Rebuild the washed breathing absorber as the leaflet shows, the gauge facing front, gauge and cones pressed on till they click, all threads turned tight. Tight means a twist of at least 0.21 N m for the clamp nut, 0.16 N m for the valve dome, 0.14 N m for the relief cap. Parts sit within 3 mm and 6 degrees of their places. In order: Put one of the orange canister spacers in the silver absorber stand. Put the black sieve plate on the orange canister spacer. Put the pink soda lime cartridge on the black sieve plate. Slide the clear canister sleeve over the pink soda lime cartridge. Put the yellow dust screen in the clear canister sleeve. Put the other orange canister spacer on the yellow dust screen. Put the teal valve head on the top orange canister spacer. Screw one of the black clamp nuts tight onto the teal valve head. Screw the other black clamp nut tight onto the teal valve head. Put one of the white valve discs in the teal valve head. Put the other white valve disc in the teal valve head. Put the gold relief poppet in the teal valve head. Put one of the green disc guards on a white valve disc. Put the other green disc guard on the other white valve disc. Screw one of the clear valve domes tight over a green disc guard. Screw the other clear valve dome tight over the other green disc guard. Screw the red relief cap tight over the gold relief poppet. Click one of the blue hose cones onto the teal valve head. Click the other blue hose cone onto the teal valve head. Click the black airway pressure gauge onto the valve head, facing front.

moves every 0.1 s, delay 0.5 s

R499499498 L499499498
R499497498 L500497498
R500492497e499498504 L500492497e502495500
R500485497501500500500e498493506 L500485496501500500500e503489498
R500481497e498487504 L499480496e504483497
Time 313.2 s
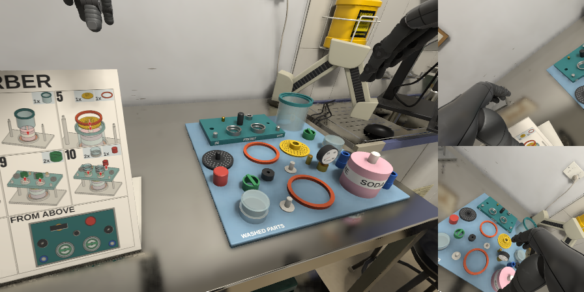C533 R568521323500600500468500595096t515488623i521606624m504606625r487607622l472604602e619533276 L460507332500600500531500405096t515512623i521394624m504394625r487393622l472396602e427500254 E481523

R500477496e498483503 L499477496e507481498
R499473497e496479503 L500473497e511478498
R499473499e496479503 L500473499e512479498
R499475500e497479502 L499475500e510479498
R499477500e499480500 L499478499e506478497
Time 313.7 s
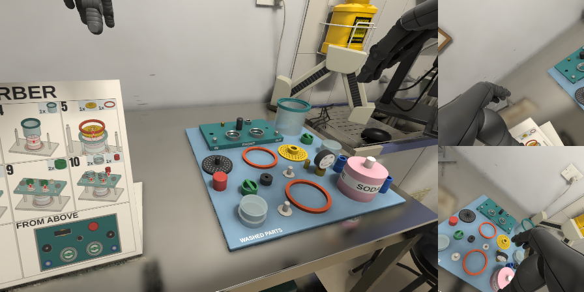C532 R567521324500600500468499595096t515488623i521606624m504606625r487607622l472604602e618535280 L459507333500600500532500405096t515512623i521394624m504394625r487393622l472396602e427502256 E481523

R499477499e499480499 L499478499e506479497
R499476498e499479499 L499477499e507479498
R499477499e499480499 L499477499e507479498
R499477499e499480500 L498478499e506479498
R499478499e499481500 L498479500e507479498
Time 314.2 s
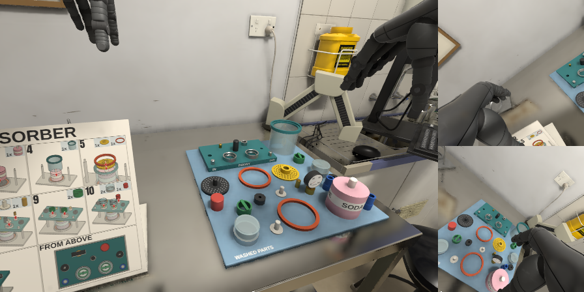C528 R564523332500600500468499595096t515488623i521606624m504606625r487607622l472604602e613538290 L457508341500600500532500405096t515512623i521394624m504394625r487393622l472396602e429505262 E481523

R498478499e499481500 L499478500e507480498
R498479500e499480499 L499479499e506480499
R499479500e500480499 L499480499e505481499
R499480499e500481499 L498480499e505481500
R499480499e500482500 L499480499e505481500
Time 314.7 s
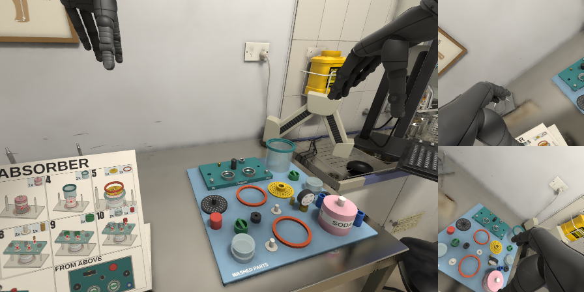C526 R562524338500600500468499595096t515488623i521606624m504606625r487607622l472604602e610541296 L454510347500600500532500405096t515512623i521394624m504394625r487393622l472396602e430507267 E481523

R498480499e500481499 L499481499e504481500
R498480499e500481499 L499481500500500500500e504481500
R499480499e500481499 L499481500e503481501
R499482500e502482498 L499483499e499481500
R499487500e503485497 L498487499e495484500
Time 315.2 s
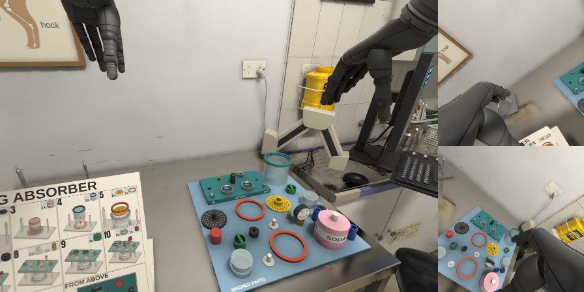C524 R561526343500600500468500595096t515488623i521606624m504606625r487607622l472604602e608542300 L453511351500600500532500405096t515512623i521394624m504394625r487393622l472396602e432509270 E481523

R499492499e502492499 L498492499e497491501
R499496498500500500500e500496500
L499499498
hold
R499498498500500500500
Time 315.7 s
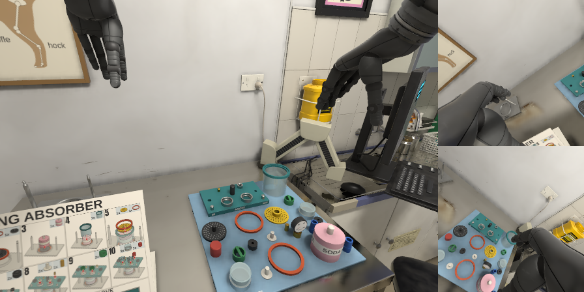C523 R560527345500600500468500595096t515488623i521606624m504606625r487607622l472604602e607543302 L452513354500600500532500405096t515512623i521394624m504394625r487393622l472396602e431510271 E481523

R499498498
E506507
E523529
E546557
E561576
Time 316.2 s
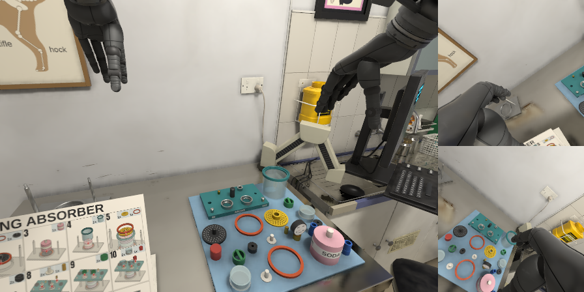C523 R560529345500600500468500595096t515488623i521606624m504606625r487607622l472604602e608543301 L452514354500600500532500405096t515512623i521394624m504394625r487393622l472396602e430510272 E481523

E561575
E542553
hold
hold
hold
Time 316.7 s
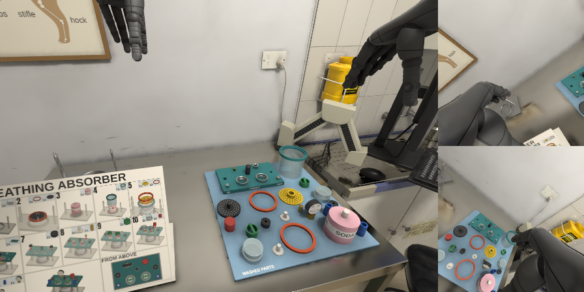C531 R573525338500600500479500598096t515488623i521606624m504606625r487607622l472604602e616539288 L467511359500600500521500402096t515512623i521394624m504394625r487393622l472396602e436506280 E487532

hold
hold
hold
hold
B501496497
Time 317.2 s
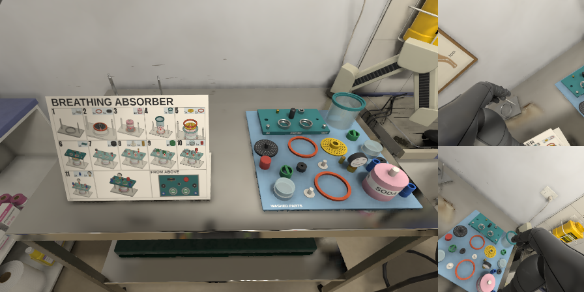C544 R592520324500600500497500600096t515488623i521606624m504606625r487607622l472604602e625534267 L492506364500600500502500400096t515512623i521394624m504394625r487393622l472396602e447501292 E498545

B503487491
R501499499 B506477484
B508468478
B510460473
B511454468
B511450465
B512448464
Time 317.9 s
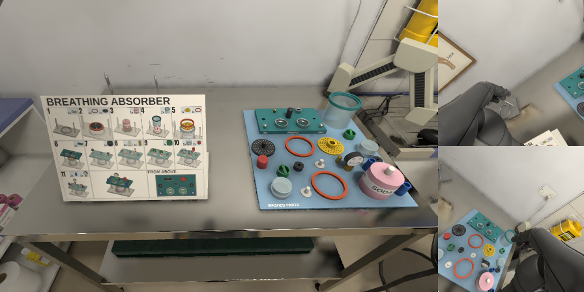C545 R593519323500600500498500600096t515488623i521606624m504606625r487607622l472604602e626534268 L492505364501600500502500400096t515512623i521394624m504394625r487393622l472396602e448501292 E498545

B512447464
B511449464
B511452466
L497499497 B510457470
B508464475
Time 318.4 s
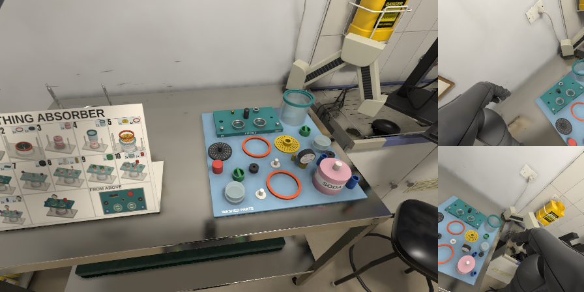C545 R593520323500600500498500600096t515488623i521606624m504606625r487607622l472604602e622534267 L493506364500600500502500400096t515512623i521394624m504394625r487393622l472396602e444501290 E498545

B507472481
B505482487
B502491494
hold
hold
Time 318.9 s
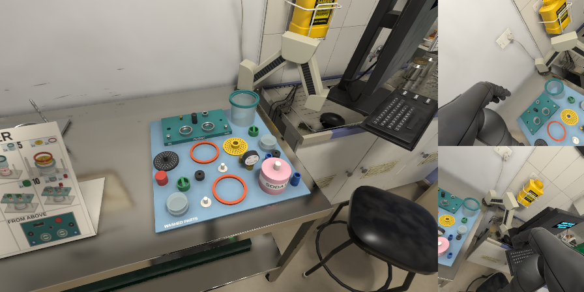C545 R592520323499600500498500600096t515488623i521606624m504606625r487607622l472604602e621534267 L492506364500600500502500400096t515512623i521394624m504394625r487393622l472396602e443501290 E498545

hold
hold
hold
hold
hold
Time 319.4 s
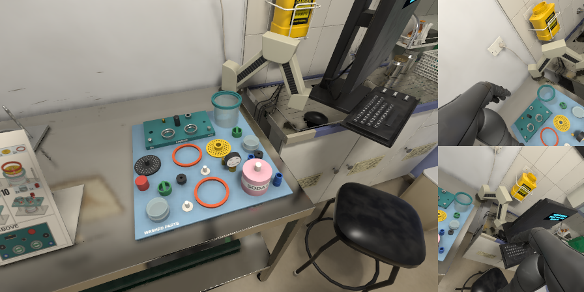C545 R591520323500600500498500600096t515488623i521606624m504606625r487607622l472604602e624534267 L491505364500600500502500400096t515512623i521394624m504394625r487393622l472396602e445501292 E498545

hold
R497498498 L497499498
E512500
E538500
E572500
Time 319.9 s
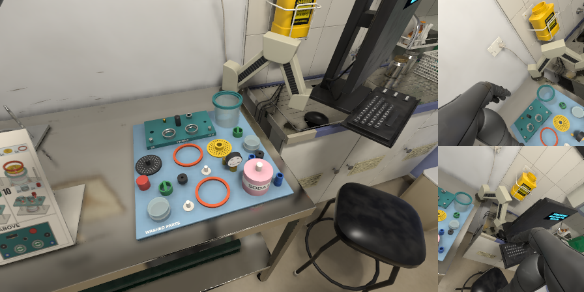C545 R593520323499600500498500600096t515488623i521606624m504606625r487607622l472604602e625534267 L492506364500600500502500400096t515512623i521394624m504394625r487393622l472396602e447501292 E498545

E602500
E619500
E618500
E601501
E567501
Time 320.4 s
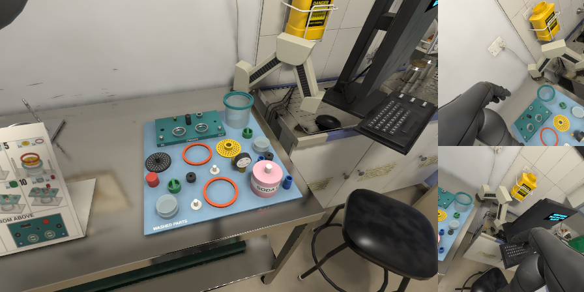C545 R601520315500600500507500600096t515488623i521606624m504606625r487607622l472604602e628534256 L505506364500600500493500400096t515512623i521394624m504394625r487393622l472396602e453501296 E503545

hold
hold
hold
hold
hold
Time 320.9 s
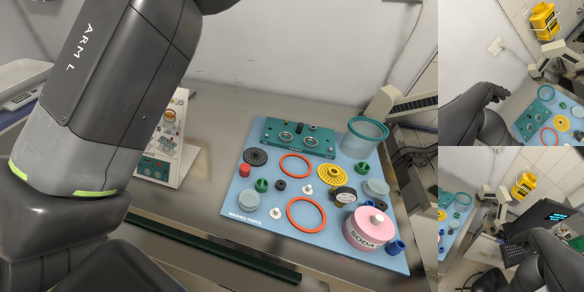C545 R632520243500600500561500579096t515488623i521606624m504606625r487607622l472604602e622534179 L579506338500600500439500421096t515512623i521394624m504394625r487393622l472396602e498501310 E537545

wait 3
L500499500499500498500
L503500499497500496500
L506500499496500494500
L509500498494499492500
L513500497491499489500
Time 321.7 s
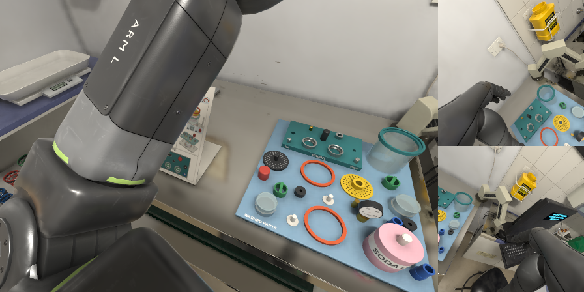C545 R632520233500600500567500574096t515488623i521606624m504606625r487607622l472604602e617534169 L587506331500600500433500426096t515512623i521394624m504394625r487393622l472396602e505501310 E541545

L516500495489499487500
L519499492486499485500e498506508
L522499489483499484500e499507509
L524497486479499482500e500510511
L525496481475498481500e501513513
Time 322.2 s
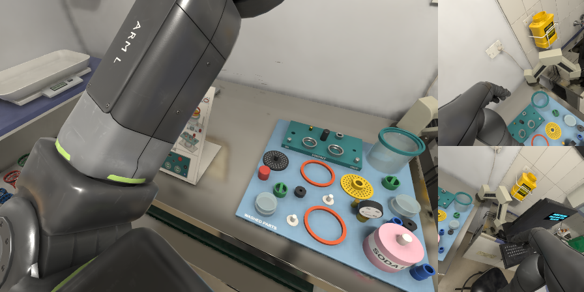C545 R632520233500600500567500574096t515488623i521606624m504606625r487607622l472604602e617534169 L592506330510599492434501425096t515512623i521394624m504394625r487393622l472396602e505502312 E541545

L526495478470498481500e502516513
L526492476465499482500e504518512
L525489474459499482500e505520513
L522485474454499483500e505523514
L518480479449499486500e506524512
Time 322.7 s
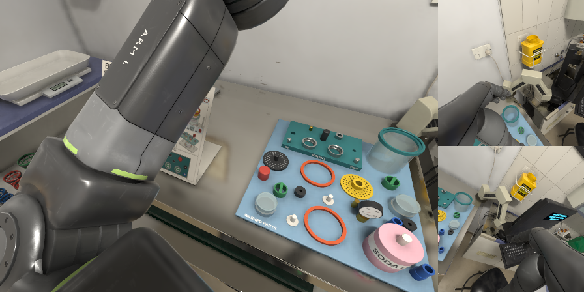C545 R632520233500600500567500574096t515488623i521606624m504606625r487607622l472604602e617534169 L606505323538585463435496424096t515512623i521394624m504394625r487393622l472396602e504506317 E541545

L514477487444499488500
L510475497439499490500
L506476510436499492500e504531513
L504479521433500494500e503529510
L501484529433502496500
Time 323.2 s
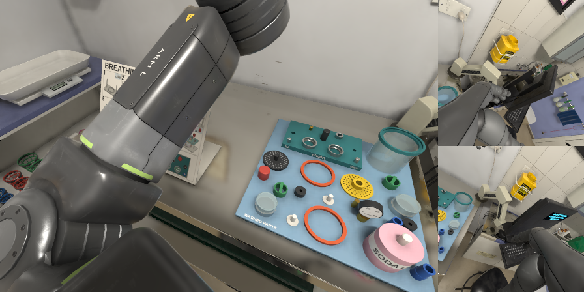C545 R632520233500600500567500574096t515488623i521606624m504606625r487607622l472604602e617534169 L620497307558524422431463438096t515512623i521394624m504394625r487393622l472396602e506516324 E541545

L500491532435503497500
L500496530439502497500
L501502524443502497500
L500505517447502497500
L500511511451501498500
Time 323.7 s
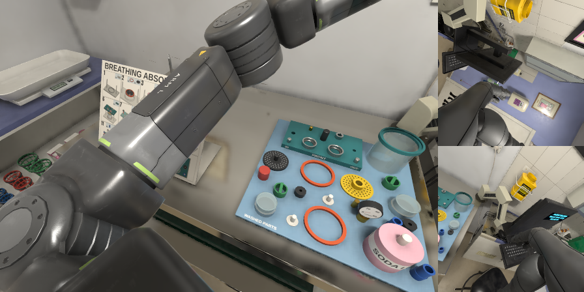C545 R632520233500600500567500574096t515488623i521606624m504606625r487607622l472604602e617534169 L626482312557432453425434504096t515512623i521394624m504394625r487393622l472396602e509531330 E541545

L500517506454500499500
L500526504454500500500e510514494
L500535502451500501500e509510494
L500545499449500503500e507505495
L500551497448500504500e504502496
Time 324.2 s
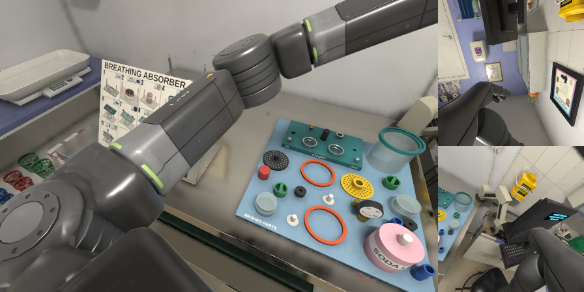C545 R632519232500600500567500574096t515488623i521606624m504606625r487607622l472604602e617534169 L627482329554424537425477562096t515512623i521394624m504394625r487393622l472396602e511543331 E541545

L500552497451499503500e503496497
L498550497455496502500e502494497
L496543498458494500500e500489498
L494544500461492499500e500491499
L491538502463489498500e499489499
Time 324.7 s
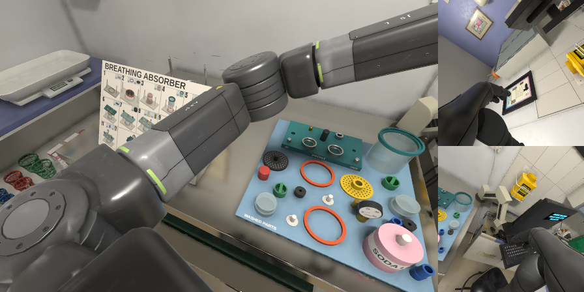C545 R632520233500600500567500574096t515488623i521606624m504606625r487607622l472604602e617534169 L628504332556485581425531558096t515512623i521394624m504394625r487393622l472396602e515549329 E541545

L489538502465486498500e500491498
L487535503468484497500e499489498
L486531503470482496500e500488497
L484529505473481495500e500491498
L482527506476480495500e501493498
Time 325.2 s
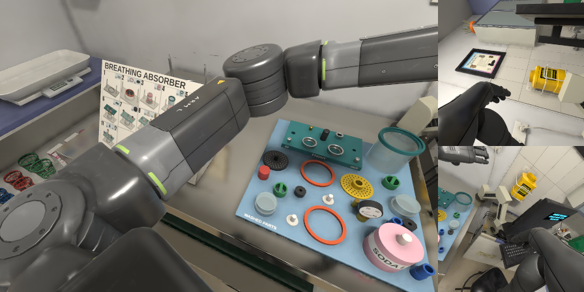C545 R632520233500600500567500574096t515488623i521606624m504606625r487607622l472604602e617534170 L627532331548550572421560512096t515512623i521394624m504394625r487393622l472396602e515546329 E541545

L480525508478479495500e499492499
L479523509480478495500e498492499
L477521512482476496500e500493498
L473521516484475497500e498494500
L468521522484473498500e496494502
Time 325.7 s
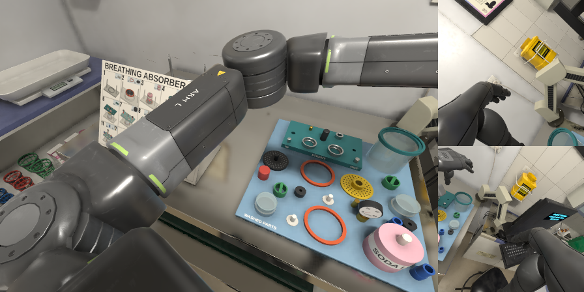C545 R632520233500600500567500574096t515488623i521606624m504606625r487607622l472604602e617534169 L620552332534582547431555454096t515512623i521394624m504394625r487393622l472396602e514541329 E541545

L462521529485470500500e493496504
L457520533485470502500e492497506
L458518530486473504500e492499506
L459515526488476505500e492499506
L464512520490480505500e491501506
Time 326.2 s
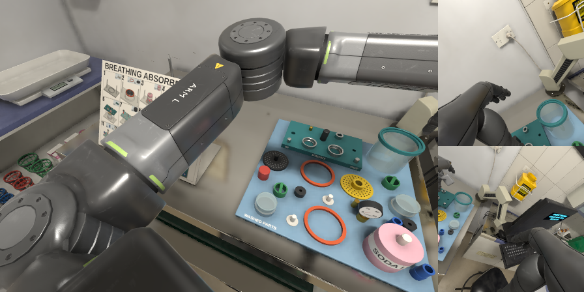C545 R632520233500600500567500574096t515488623i521606624m504606625r487607622l472604602e617534169 L608565338524593529464536414096t515512623i521394624m504394625r487393622l472396602e512537329 E541545

L468509517491483504500e494500505
L473508513492486504500e494501504
L478504510494489503500e496500503
L483503506495492503500
L488502504497495502500
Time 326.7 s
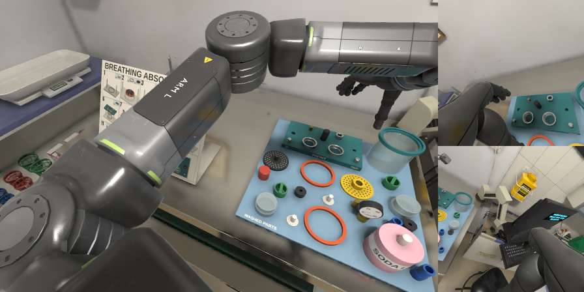C545 R632520233500600500567500574096t515488623i521606624m504606625r487607622l472604602e617534169 L586576353508599512511512401096t515512623i521394624m504394625r487393622l472396602e507536333 E541545

R498499500 L493501502498498501500
hold
hold
hold
hold
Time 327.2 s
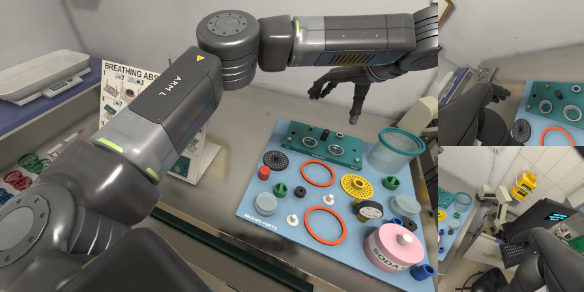C545 R632520233500600500567500574096t515488623i521606624m504606625r487607622l472604602e617534169 L575579359500600501532501405096t515512623i521394624m504394625r487393622l472396602e503536336 E541545

hold
L498498500
hold
L497498500
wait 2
L499499499
Li499500500m500504500
Li498500500m500524497r500516501l500505502
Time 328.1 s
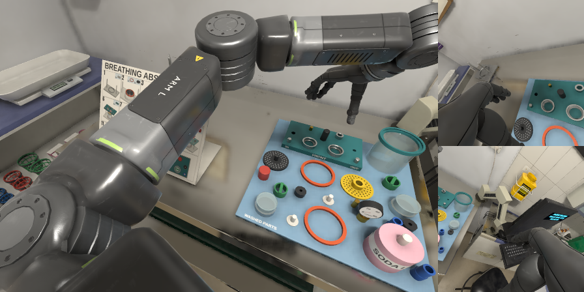C545 R632520233500600500567500574096t515488623i521606624m504606625r487607622l472604602e617534169 L574579359500600500533500406096t515512623i521394624m504394625r487393622l472396602e503536336 E541545

L498499500i496500500m501551480r500544493l502529507
Li495500500m502555456r502562465l506558491
Lm502535456r503548448l507559463
Lm501513473r502520457l505534455
Lr501504480l501507468
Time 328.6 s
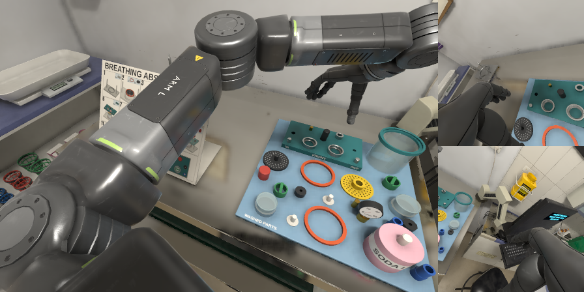C545 R632520233500600500567500574096t515488623i521606624m504606625r487607622l472604602e617534169 L574579359500600500533500406096t515512623i521394624m504396625r487394622l472396602e503536336 E541545

Lm500501495l500499489
Lt500499500i500502500r500501495l500499494
L498504500500499500500t500493501i500507501
L498511500500497500500t500488501i500512500
L499524500500495500500t500486500i500508499
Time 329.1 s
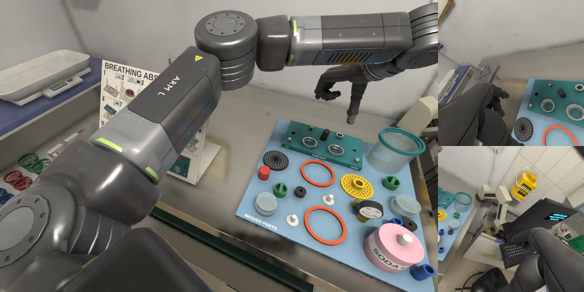C545 R632520233500600500567500574096t515488623i521606624m504606625r487607622l472604602e617534169 L574579359500600500533500406071t515512623i515396624m506456579r490459572l479462568e503536336 E541545

L499536500500494499500t500487495
L498544501500493499500t500488488i500506490e507521501
L498546501500492500500t500488484i500511483
L498548500500492500500t501490487i501511484
L498548500500492500500t501489493i501510491
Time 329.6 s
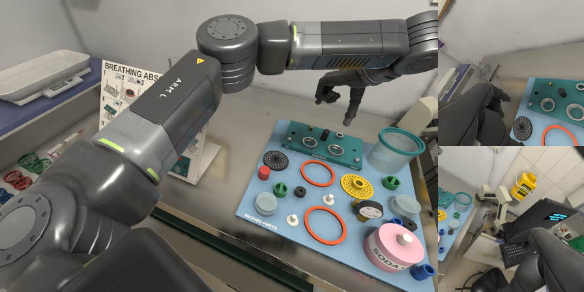C545 R632520233500600500567500574096t515488623i521606624m504606625r487607622l472604602e617534169 L573583359500600500536500407056t515503624i515408627m506457574r490460566l478461559e503538336 E541545

L499545500500492499500t501490497i501510497
L499543500501493499500t501488499i501510499
L498539500501495500500t500497500i500501499e508520493
L498535500500497500500t500494498i501508497m500500498r500499498l501500499
L499527501t500505500i501504500m501500500r500499500l501500500
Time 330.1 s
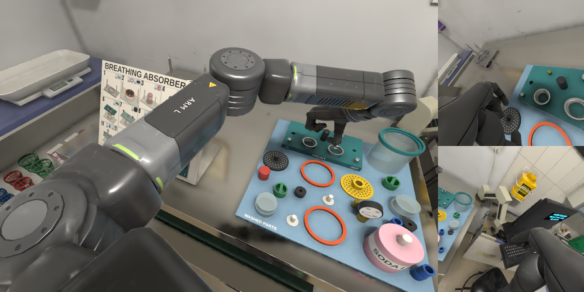C545 R632520233500600500567500574096t515488623i521606624m504606625r487607622l472604602e617534169 L573608359500600500548500412029t516484608i516422609m506457574r490460566l478461559e506550336 E541545

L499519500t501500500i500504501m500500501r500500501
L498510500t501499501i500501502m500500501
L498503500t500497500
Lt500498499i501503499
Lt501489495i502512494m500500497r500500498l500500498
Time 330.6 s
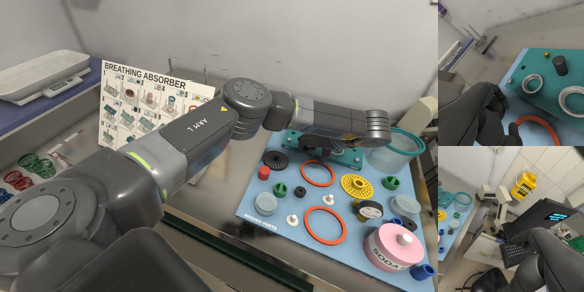C545 R632520233500600500567500574096t515488623i521606624m504606625r487607622l472604602e617534169 L573629359500600500557500418012t517472606i518434606m506457573r490460565l479460559e510563333 E541545

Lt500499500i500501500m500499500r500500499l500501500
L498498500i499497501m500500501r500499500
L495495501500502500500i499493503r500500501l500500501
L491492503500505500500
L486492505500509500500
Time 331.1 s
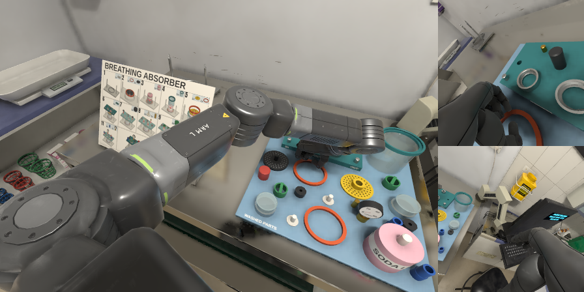C545 R632520233500600500567500574096t515488623i521606624m504606625r487607622l472604602e617534169 L574634359500600500557500418009t518471606i518437607m506457574r490460566l479461559e511566332 E541545

L483495505500510500500
L487502504500506500500
L494507502500502500500
L498506500500501500500
hold
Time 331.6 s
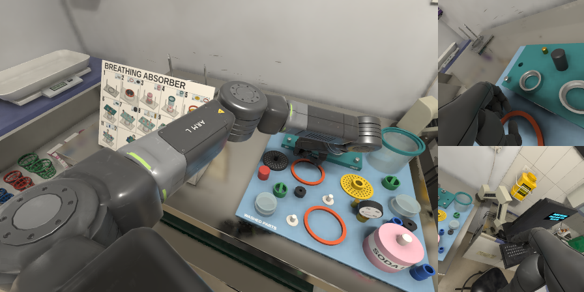C545 R632520233500600500567500574096t515488623i521606624m504606625r487607622l472604602e617534169 L571632360500600500552500415009t518470606i518436608m506457575r490460566l479461559e508565334 E541545

hold
hold
L498500500
L498502500
L498504500
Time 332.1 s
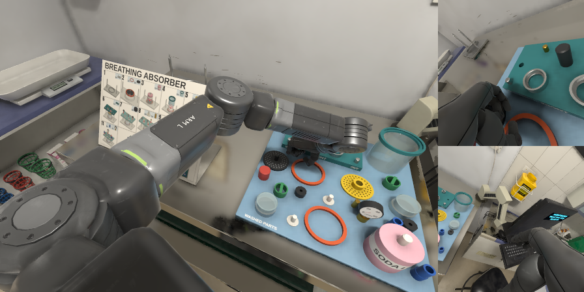C545 R633520232500600500567500574096t515488623i521606624m504606625r487607622l472604602e617534169 L568633362500600500545500411009t518470606i518436608m506457575r490460566l479461559e502565339 E541545

L499504500
L499504500
L498504500
L498504500
L498504500
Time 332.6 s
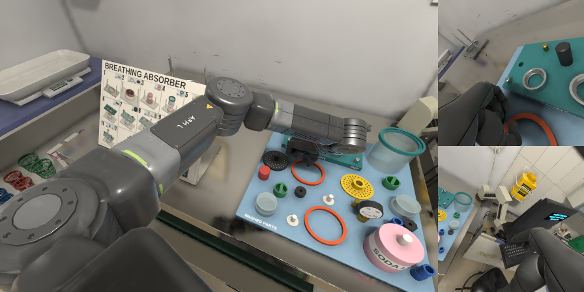C545 R632520233500600500567500574096t515488623i521606624m504606625r487607622l472604602e617534169 L567634362500600500545500411009t518470606i518436608m506457575r490460566l479461559e502565339 E541545

L499504499
L499504500e503499498
L498504500
L499504500500500499500
L499505499
